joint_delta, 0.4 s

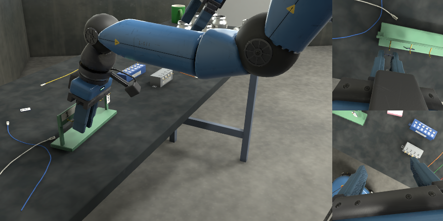R joints -10 22 97 12 -92 141, 624 -68 1048, 39 29 -88, 77 -62 14, 94. L joints 11 21 71 -3 -75 10, 621 328 887, 29 10 -95, 34 -94 0, 18. Torso joints 785. Camera 10 754 1269, 58 -69 -43, -76 -65 1

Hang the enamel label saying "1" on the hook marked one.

R500500499500500500500 L500506488498507501497
